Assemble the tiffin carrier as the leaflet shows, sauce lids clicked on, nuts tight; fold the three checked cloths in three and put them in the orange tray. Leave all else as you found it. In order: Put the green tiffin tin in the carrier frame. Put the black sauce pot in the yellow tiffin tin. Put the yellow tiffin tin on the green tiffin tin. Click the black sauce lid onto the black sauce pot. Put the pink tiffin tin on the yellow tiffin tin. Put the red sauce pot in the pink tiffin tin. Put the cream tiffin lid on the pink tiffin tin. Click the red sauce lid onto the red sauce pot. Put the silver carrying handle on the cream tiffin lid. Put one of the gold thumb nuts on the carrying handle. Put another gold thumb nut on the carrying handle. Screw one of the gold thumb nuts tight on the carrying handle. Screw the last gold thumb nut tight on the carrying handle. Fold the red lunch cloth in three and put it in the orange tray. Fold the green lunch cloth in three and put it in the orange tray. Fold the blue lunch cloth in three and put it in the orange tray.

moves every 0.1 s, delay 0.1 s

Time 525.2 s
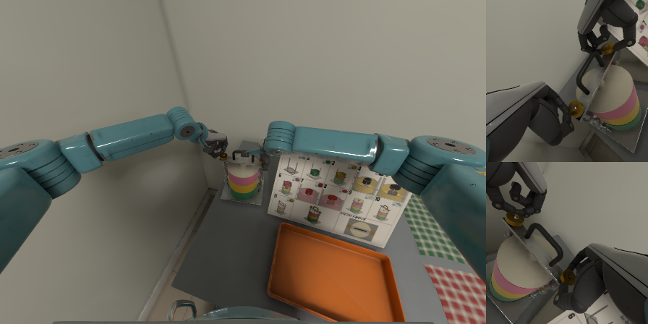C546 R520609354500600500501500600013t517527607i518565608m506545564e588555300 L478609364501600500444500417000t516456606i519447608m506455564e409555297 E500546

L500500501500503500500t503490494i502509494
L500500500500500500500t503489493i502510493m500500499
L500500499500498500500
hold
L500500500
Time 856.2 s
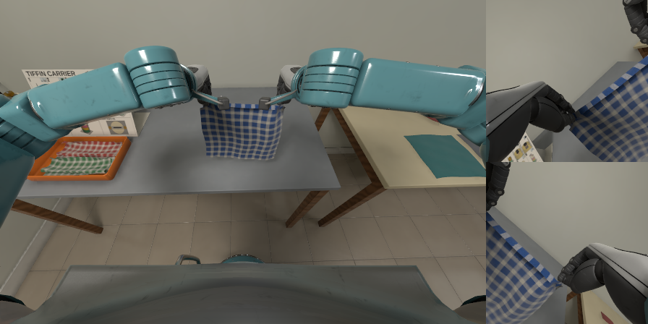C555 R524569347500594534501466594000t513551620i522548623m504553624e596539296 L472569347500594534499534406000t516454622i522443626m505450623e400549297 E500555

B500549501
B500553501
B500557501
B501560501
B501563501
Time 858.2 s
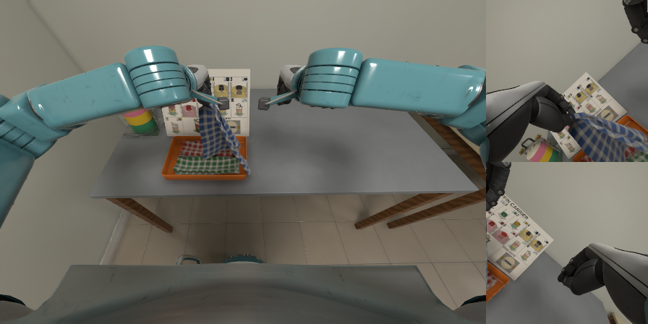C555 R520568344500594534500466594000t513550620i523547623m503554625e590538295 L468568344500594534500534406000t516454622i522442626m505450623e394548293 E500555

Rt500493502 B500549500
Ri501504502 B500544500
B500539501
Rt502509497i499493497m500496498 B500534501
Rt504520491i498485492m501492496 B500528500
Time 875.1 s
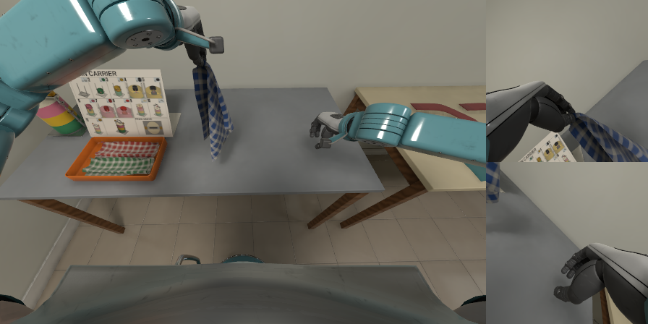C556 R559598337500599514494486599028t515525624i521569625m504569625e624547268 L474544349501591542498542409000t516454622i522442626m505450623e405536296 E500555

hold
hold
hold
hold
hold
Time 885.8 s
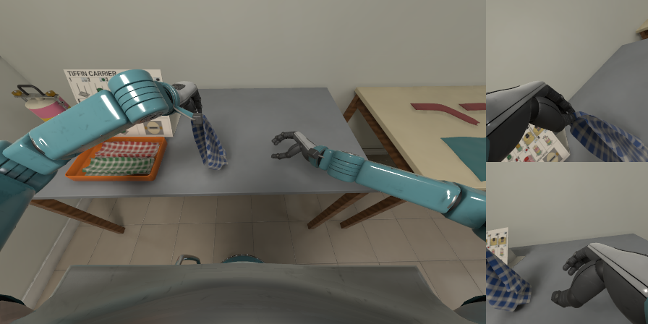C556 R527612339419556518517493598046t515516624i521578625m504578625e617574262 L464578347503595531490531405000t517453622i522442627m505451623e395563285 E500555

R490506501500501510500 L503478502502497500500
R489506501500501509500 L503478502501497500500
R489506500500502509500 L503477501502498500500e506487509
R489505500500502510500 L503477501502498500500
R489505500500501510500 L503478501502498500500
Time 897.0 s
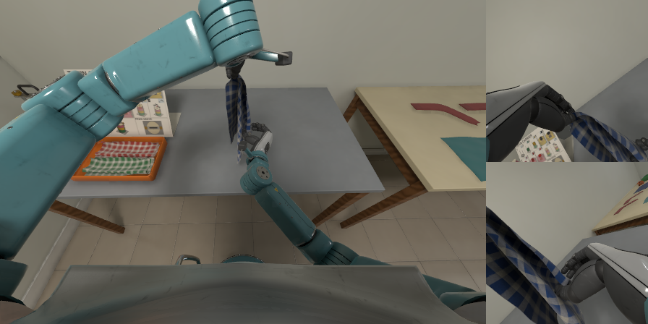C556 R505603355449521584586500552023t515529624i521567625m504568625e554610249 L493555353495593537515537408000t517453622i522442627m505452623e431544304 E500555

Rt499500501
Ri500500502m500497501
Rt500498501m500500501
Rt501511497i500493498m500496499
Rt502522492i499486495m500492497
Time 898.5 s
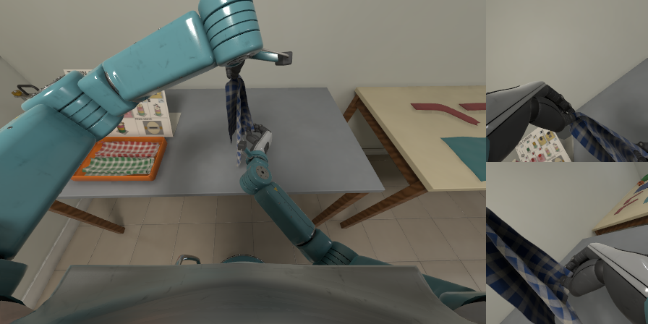C556 R505603355449521584586500552000t516547620i520555624m505554623e554610249 L493555353495593537515537408000t517453622i522442627m505452623e431544304 E500555

Rt503519491m500493497
hold
Ri500483493
hold
Rt503519490
Rt502520490m501493497
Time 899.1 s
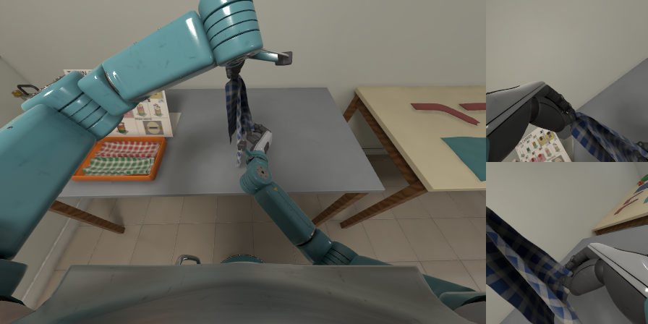C556 R505603355449521584586500552000t517547621i523555624m504553623e554610249 L493555353495593537515537408000t517453622i522442627m505452623e431544304 E500555

hold
hold
Ri497483493
hold
Ri496483492m500493497
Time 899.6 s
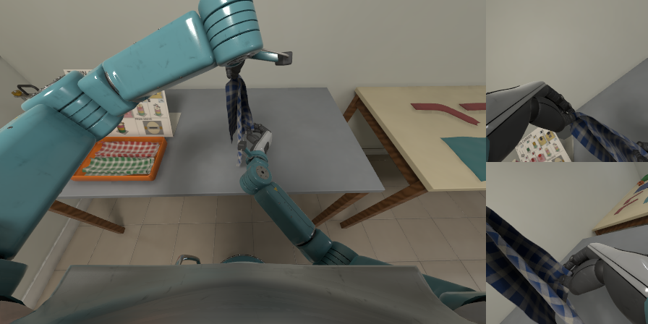C556 R505603355449521584586500552000t518547621i525554624m504552623e554610249 L493555353495593537515537408000t517453622i522442627m505452623e431544304 E500555

Rt501521489
Rt500522489i493484493
hold
Rm501495498
Ri498480491
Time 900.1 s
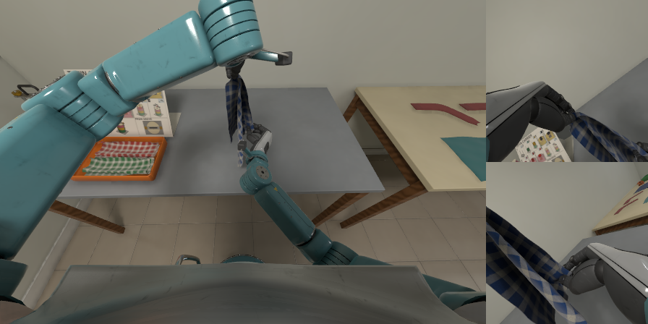C556 R505603355449521584586500552000t516547621i521555625m504550623e554610249 L493555353495593537515537408000t517453622i522442627m505452623e431544304 E500555

hold
Rm501494497
hold
hold
hold
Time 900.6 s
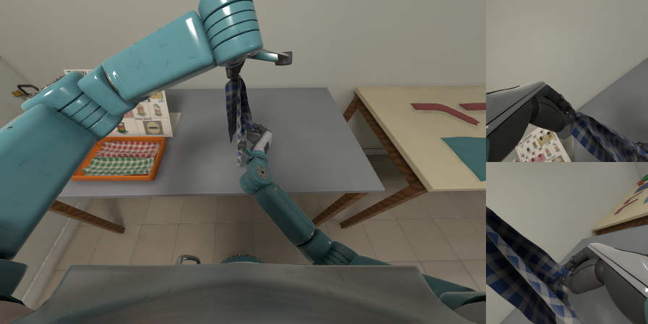C556 R505603355449521584586500552000t517547622i523555625m504550624e554610249 L493555353495593537515537408000t517453622i522442627m505452623e431544304 E500555

hold
hold
hold
hold
hold
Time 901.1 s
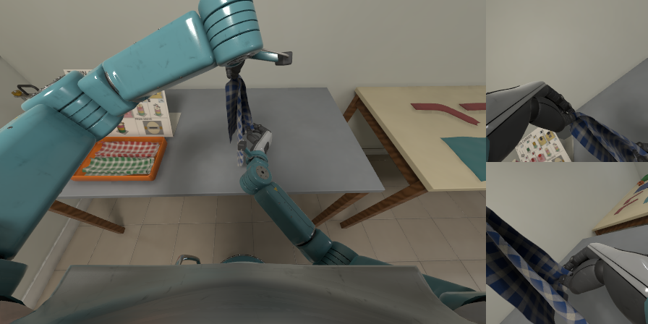C556 R505603355449521584586500552000t517547622i523555625m504550624e554610249 L493555353495593537515537408000t517453622i522442627m505452623e431544304 E500555

hold
hold
hold
hold
hold
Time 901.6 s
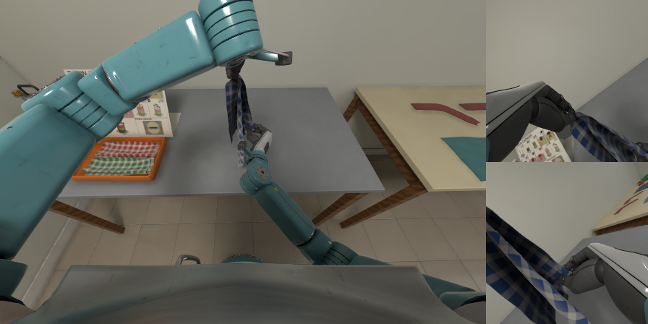C556 R505603355449521584586500552000t517547622i523555625m504550624e554610249 L493555353495593537515537408000t517453622i522442627m505452623e431544304 E500555

hold
hold
hold
hold
hold
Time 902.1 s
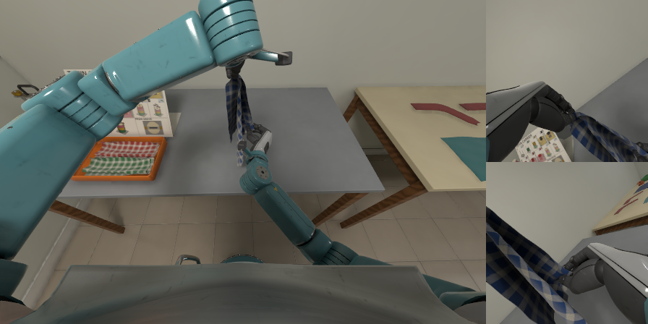C556 R505603355449521584586500552000t517547622i523555625m504550624e554610249 L493555353495593537515537408000t517453622i522442627m505452623e431544304 E500555

hold
hold
hold
hold
hold
hold
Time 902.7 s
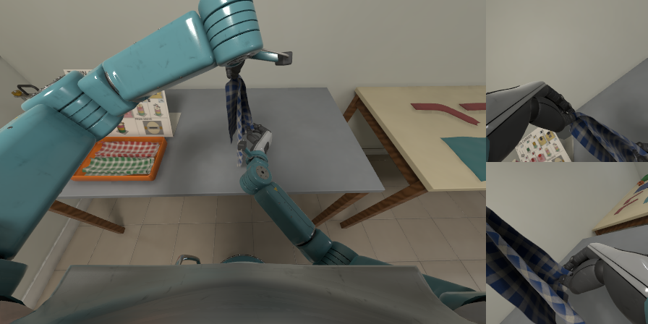C556 R505603355449521584586500552000t517547622i523555625m504550624e554610249 L493555353495593537515537408000t517453622i522442627m505452623e431544304 E500555

hold
hold
hold
hold
hold
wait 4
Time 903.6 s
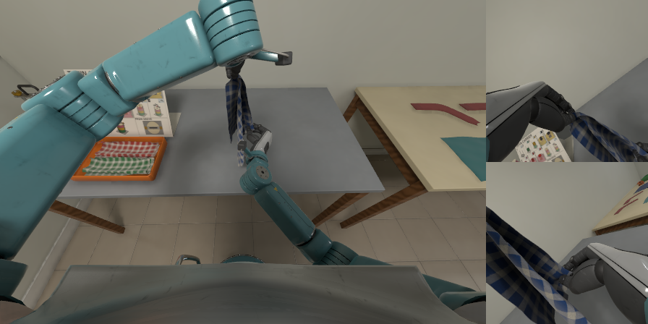C556 R505603355449521584586500552000t517547622i523555625m504550624e554610249 L493555353495593537515537408000t517453622i522442627m505452623e431544304 E500555

hold
hold
hold
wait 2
R501499501500499499500 L499500500
R503497501499498498500 L498501500e496494500
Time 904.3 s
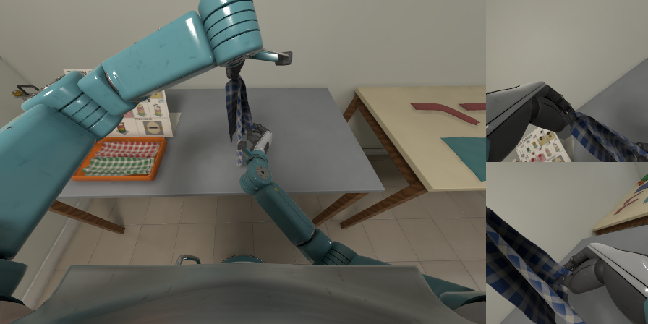C556 R505603355449521584586500552000t517547622i523555625m504550624e554610249 L493555353495593537515537408000t517453622i522442627m505452623e431544304 E500555

R505495500497497496500e511499505 L497501500500501501500e493492500
R506494500496496494500e517497509 L497501500500502501500e491493499
R507493500495495493500e523495514 L496502500500502500500e491498499
R508493500494494492500e527493518 L495503500500502499500
R509492500494494492500e529491520 L494503500499502500500
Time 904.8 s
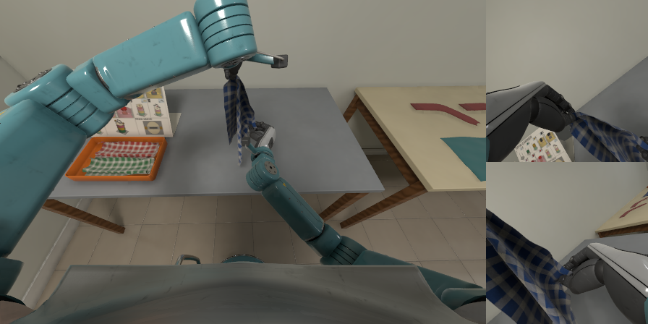C556 R508601355446531578581495558000t517547622i523555625m504550624e564609255 L491556354495593537512538408000t517453622i522442627m505452623e427542304 E500555

R509492500494494492500e525491517 L495502500499503500500
R509492500494494492500 L495502500
R509491500494494491500 L495503500500502500500
R509491501494494491500t502522489 L495503500500502500500
R509492501494494492500 L494502501500502500500
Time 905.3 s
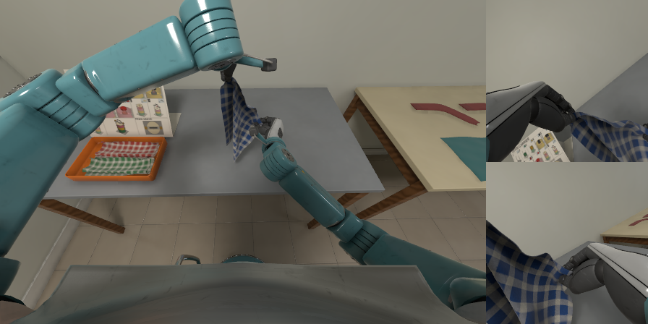C556 R513597354444548568573490567000t517547622i523555625m504550623e574604262 L489557353497593537508537407000t517453622i522442627m505452623e423544303 E500555

R509491501494494492500 L495502501500502500500
R509491500494494492500t502522488 L495503500499503500500
R508490500494493492500 L495504499
R507490501494493492500 L495503500500502500500
R507490501494494491500 L495503500500502500500
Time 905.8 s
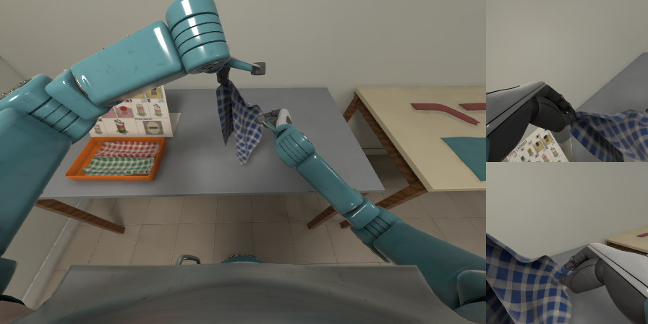C556 R517594354445561557565488575000t517548622i523555626m504550624e579600267 L486558354498593536505536407000t517453622i522442627m505452623e419545302 E500555

R506490500495494491500 L495503500500502500500
R506490500496494491500e509485515 L496503500500502500500
R506490501496495491500 L496503500
R505490501498495490500 L495504500499501500500
R503490500499495490500 L495504500
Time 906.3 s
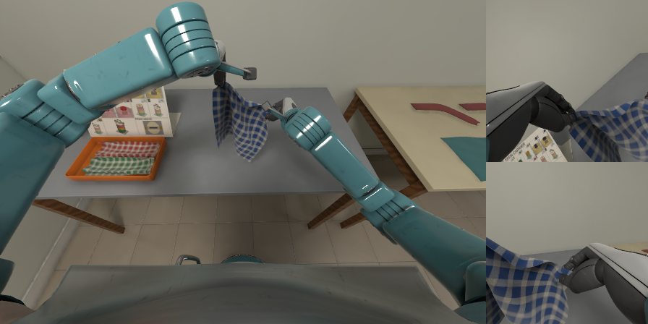C556 R521588354452575545553485583000t517548622i523556626m504550624e584591276 L484560354499593536502536407000t517453622i522442627m505451623e415546300 E500555

R503490499500495489500 L496504500
R503490500500494489500 L497504501
R503490500500494489500 L496504501500501500500
R502490500499495490500 L496504500
R501489500499495490500 L496504500
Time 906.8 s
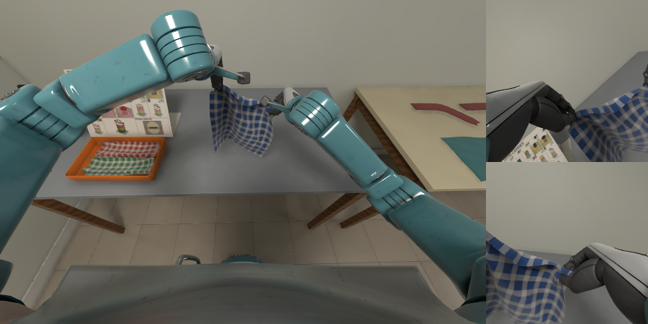C556 R522584354462583540542476588000t517548622i523556626m504550624e586587280 L482562354499593536501536407000t517453622i522442627m505451623e413548299 E500555

R501489500500495490500 L496504500
R502489500500495489500 L496505500
R502489500500495489500 L496505500
R502489500500495489500 L497504500499501500500
R502489499499494490500e503484509 L497504500
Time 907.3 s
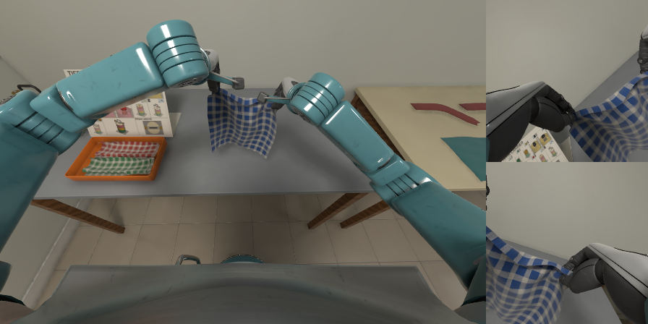C556 R524578353475589537528470591000t517548622i523556626m504550623e586580285 L480564354500593535500536407000t517453622i522442627m505451623e411549298 E500555

R501488499499494490500e503484509 L496504500
R501488500500495490500e501485509 L496504500
R501489500500495489500 L496505500500501500500
R501489500500495489500 L497505500
R501490499500495491500 L497504500
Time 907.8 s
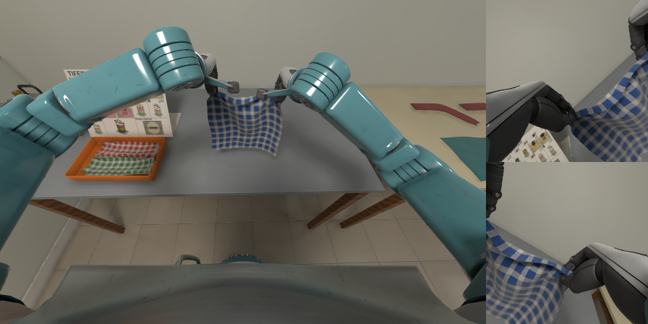C556 R525572353491593535512466593000t517549621i523556626m504550623e587571291 L478567354500594535499535406000t517453622i522442627m505451623e408551297 E500555

R501491499500496492500 L497503500
R501493500500497494500 L497502501
R500495500500498496500
R500498500500498498500 L499501500
hold
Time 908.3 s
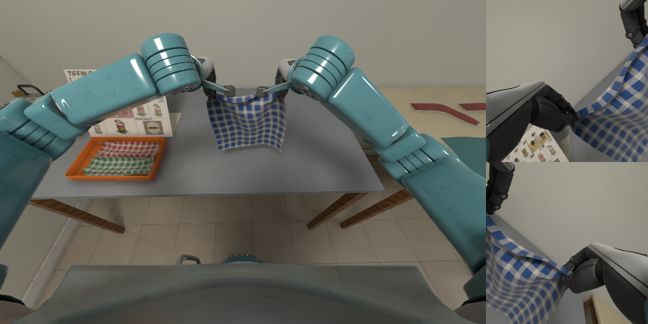C556 R526568353500594535503465594000t517549621i523556626m504550623e586568293 L476568354500594535499535406000t517453622i522442627m505451623e407551296 E500555

hold
hold
hold
hold
R501500500
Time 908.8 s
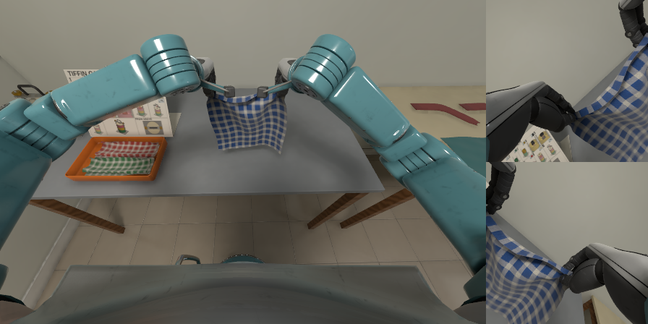C556 R526568353500594535502465594000t517549621i523556626m504550623e587568293 L476568354500594535499535406000t517453622i522442627m505451623e407551296 E500555

hold
hold
hold
hold
hold
hold
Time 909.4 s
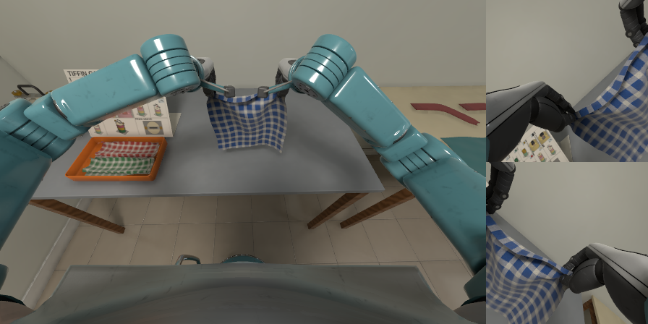C556 R526568353500594535502465594000t517549621i523556626m504550623e587568293 L476568354500594535499535406000t517453622i522442627m505451623e407551296 E500555

hold
hold
B500502500
B500508500
B500516500
B500524499
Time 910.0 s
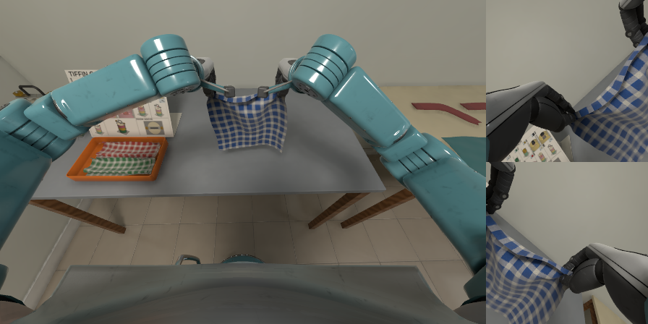C555 R529567357500594535503465594000t517549621i523556626m504550623e589566296 L479567358500594535497535406000t517453622i522442627m505451623e409550301 E500555

B500532499
B500539499
B500545499
B500551499
B500556499
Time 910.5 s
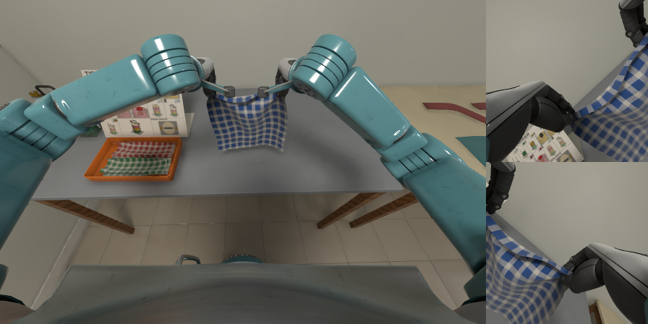C555 R525570355500594535502465594000t517549621i523556626m504550623e588569294 L475569356500594535498535406000t517453622i522442627m505451623e408552299 E500555

B500560499
B500564498
B500567498
B500568498
B501569499
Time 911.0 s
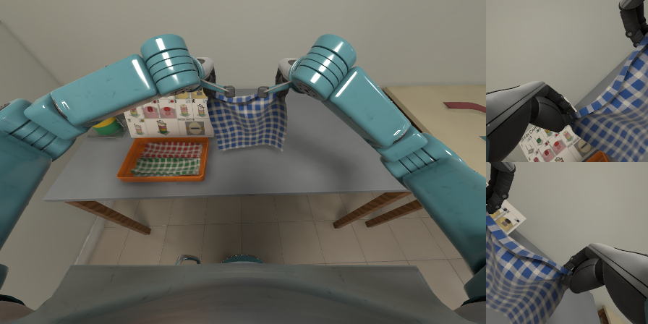C555 R521569353500594535501465594000t517549621i523556626m504550623e582568293 L471569354500594535499535406000t517453622i522442627m505451623e402552296 E500555

B501570499
B500569498
B500568498
B500565498
B500562499
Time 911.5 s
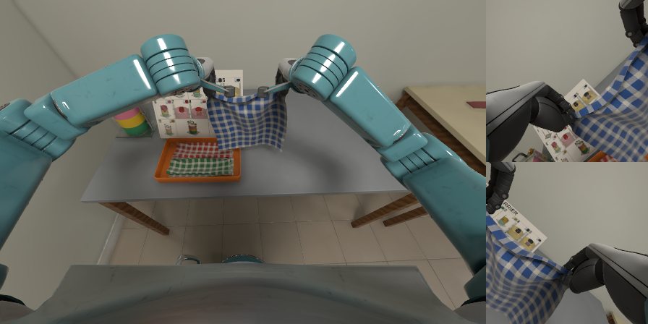C556 R521568357500594535501465594000t517549621i523556626m504550623e586567297 L472568357500594535500535406000t517453622i522442627m505451623e406551299 E500555

B500558499
B500553499
B500548499
B500542499
B500535499
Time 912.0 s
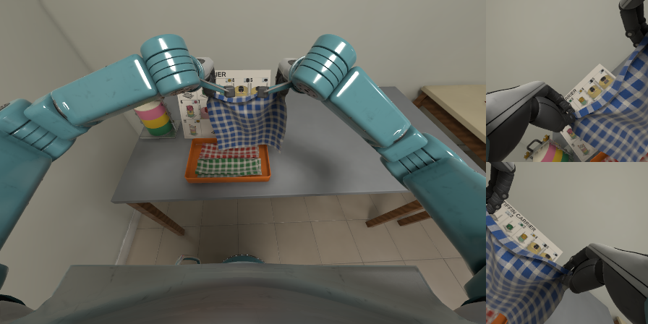C555 R523568356500594535501465594000t517549621i523556626m504550623e584567295 L473568356500594535499535406000t517453622i522442627m505451623e404551299 E500555

B500528499
B500521499
B500513500
hold
hold
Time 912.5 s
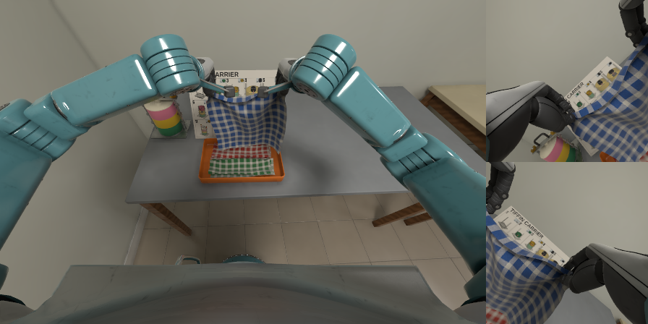C555 R522565359500594535501465594000t517549621i523556626m504550623e583564298 L472565360500594535499535406000t517453622i522442627m505451623e403548302 E500555

hold
hold
hold
hold
hold
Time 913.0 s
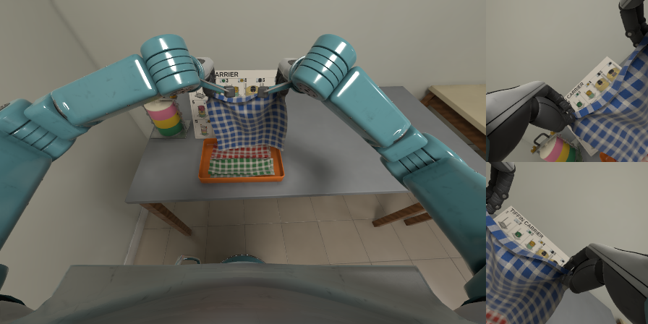C555 R522565359500594535502465594000t517549621i523556626m504550623e583564298 L473565360500594535499535406000t517453622i522442627m505451623e403548302 E500555

hold
hold
hold
hold
hold
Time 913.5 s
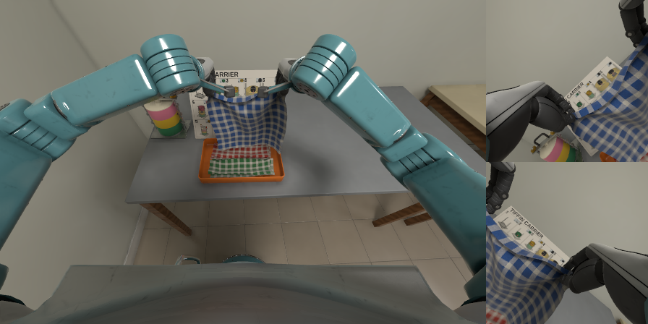C555 R522565359500594535502465594000t517549621i523556626m504550623e583564298 L473564360500594535499535406000t517453622i522442627m505451623e403548302 E500555

hold
hold
hold
hold
hold
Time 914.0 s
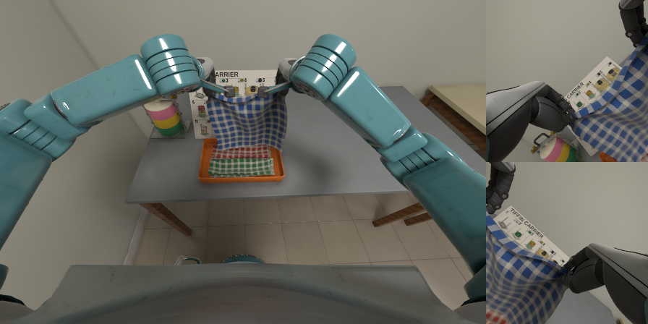C555 R522565359500594535502465594000t517549621i523556626m504550623e583564298 L473564360500594535499535406000t517453622i522442627m505451623e403548302 E500555

hold
hold
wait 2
R499501499 L499501499
R499503497 L498501497
R498505495 L497502495
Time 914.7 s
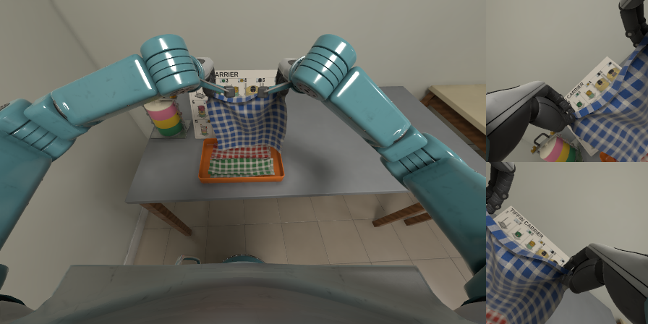C555 R522565358500594535502465594000t517549621i523556626m504550623e583564298 L472565359500594535499535406000t517453622i522442627m505451623e403548302 E500555

R497506494500499500500 L497503493
R496507493 L496504492500499500500
R496507493 L495504492
R495508492 L495504491499499500500
R495509492499499499500 L495504491
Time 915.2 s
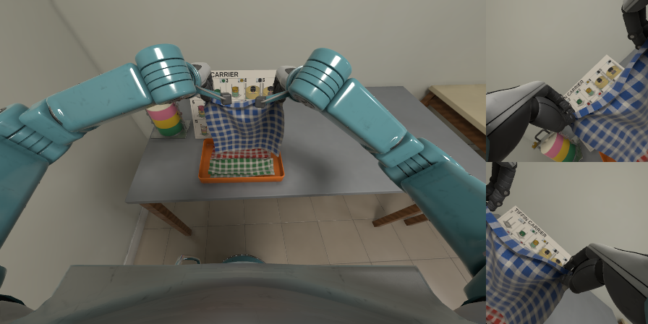C555 R521568355500594535501465594000t517549621i523556626m504550623e583566297 L471566356500594535499535406000t517453622i522442627m505451623e401549300 E500555

R496509492 L495505491
R497509493 L496506492500499500500
R497510493 L496508493
R498511494 L497508493
R498511494 L497509494
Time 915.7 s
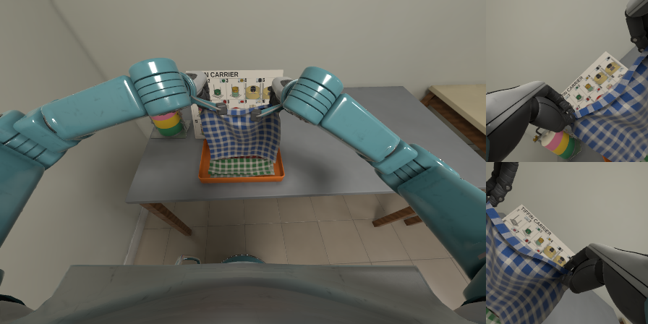C555 R519574351500594534500466594000t517549621i523556626m504550623e583570295 L468570351500594534501534406000t517453622i522442627m505451623e398551298 E500555

R499512495 L498510494
R499512495500499500500 L499510495
R500511496 L499509496
R500511496 L499509496
R499509497 L499508496
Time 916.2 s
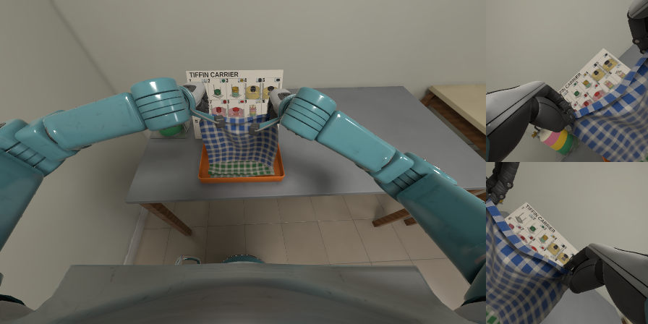C555 R518580349500594534499466594000t517549621i523556626m504550623e584573293 L467575348500594534501534406000t517453622i522442627m505451623e396554296 E500555

R499507498 L500506497
R500505498 L500505498
R500503499
hold
hold
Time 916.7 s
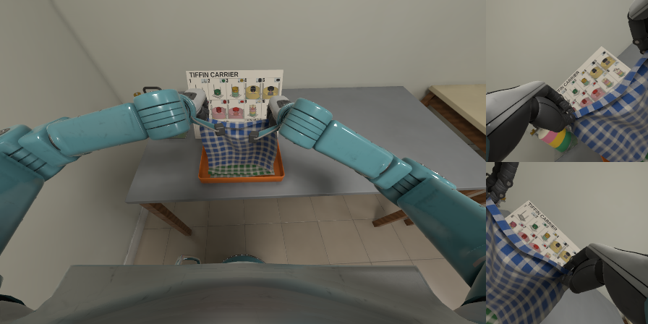C555 R518582348500594534499466594000t517549621i523556626m504550623e584575292 L467577347500594534501534406000t517453622i522442627m505451623e396556296 E500555

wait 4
R500501502 L500501502
R500503504 L500503505
R500505507 L500505508
R500507510 L499507510e499499500
R500508512 L500508512
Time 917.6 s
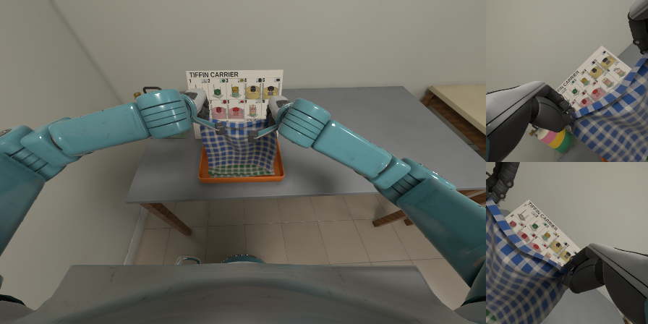C555 R518584350500594534499466594000t517549621i523556626m504550623e584575292 L467579350500594534501534406000t517453622i522442627m505451623e396556296 E500555

R500509513e501498501 L500508514
R500509514 L500509514
R500509514 L500510514
R500510513 L500510514
R500510513 L500509514
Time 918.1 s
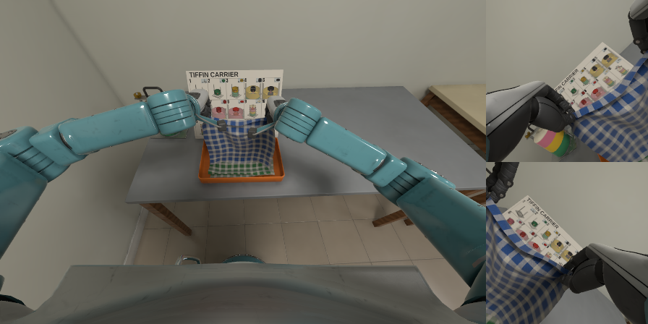C555 R518588356500594534499466594000t517549621i523556626m504550623e583575292 L467583356499594534501534406000t517453622i522442627m505451623e397557296 E500555

R500509514 L500509514
R500509514 L499509514
R500509514 L499510514
R500510513 L500510514
R500510513 L501509514
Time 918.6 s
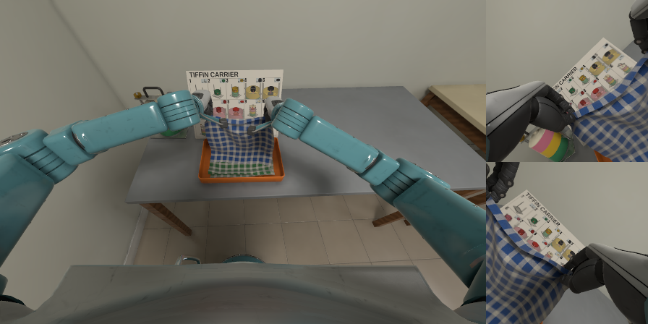C555 R518594364500594534499466594000t517549621i523556626m504550623e582576292 L467588364499594534501534406000t517453622i522442627m505451623e399559296 E500555

R500510513 L500509514
R500509514 L500509514e504500502
R500509514 L500509514e504499502
R500509514 L500509514
R500509514 L500510514
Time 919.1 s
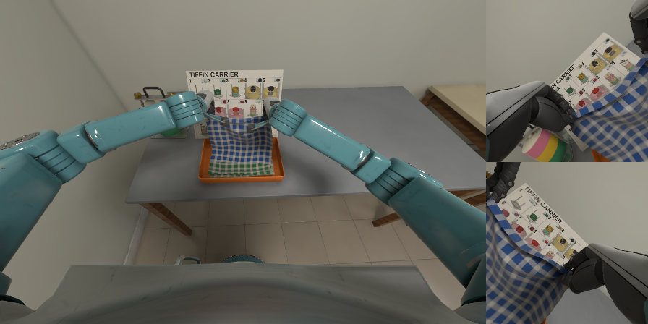C555 R518598371500594534499466594000t517549621i523556626m504550623e580576293 L467593371500594534501534406000t517453622i522442627m505451623e402559297 E500555

R500509514 L500510514
R500509514 L500509514
R500509513 L500509514
R500509513 L499509514
R500509512 L500509513
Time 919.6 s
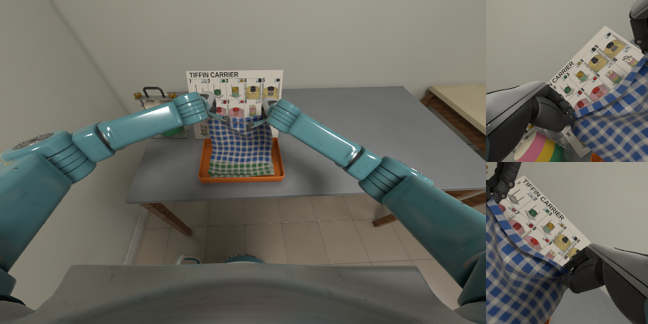C555 R518604379500594534499466594000t517549621i523556626m504550623e575576294 L467599380500594534501534406000t517453622i522442627m505451623e406561299 E500555

R499508510 L500508511
R500505508e497497504 L500506508
R500503506 L500503505
R500502503 L500501503
hold
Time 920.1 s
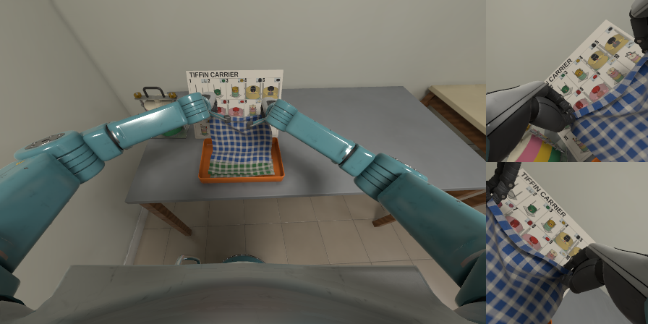C555 R518607383500594534499466594000t517549621i523556626m504550623e574575295 L467602384500594534501534406000t517453622i522442627m505451623e408562300 E500555

hold
hold
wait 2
R501501498 L500501498
R501502495 L500503495
R500503492 L500504492
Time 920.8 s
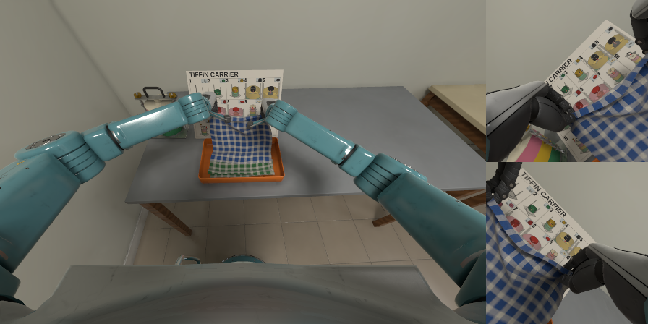C555 R518607383500594534499466594000t517549621i523556626m504550623e574575295 L467602384500594534501534406000t517453622i522442627m505451623e408562300 E500555

R500504490 L500504489
R500506488 L500505487e493501496
R500506486 L500506486
R500507485 L500506485
R500507485 L500507484
